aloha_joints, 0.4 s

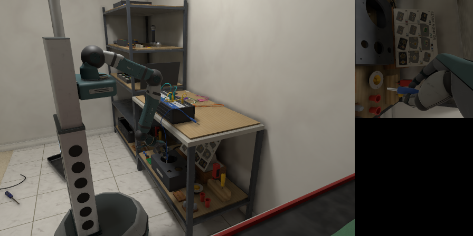R joints 3 106 95 -72 -45, 440 -35 570, 33 -44 -83, 86 51 6, 4, tips 15 34 124, 16 62 125, 6 44 74. Torso joints 735. Base. Camera -190 -1230 1339, 48 80 -35, 86 -51 0
[0.058, 1.849, 1.664, -1.264, -0.781, 0.04, 0.015, 0.034, 0.124, 0.016, 0.062, 0.125, 0.006, 0.044, 0.074, 0.735, 0.000, 0.000, 0.000]

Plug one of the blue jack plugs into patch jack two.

[0.058, 1.849, 1.665, -1.264, -0.781, 0.00, 0.016, 0.047, 0.120, 0.018, 0.049, 0.121, 0.006, 0.044, 0.072, 0.735, 0.000, 0.000, 0.000]
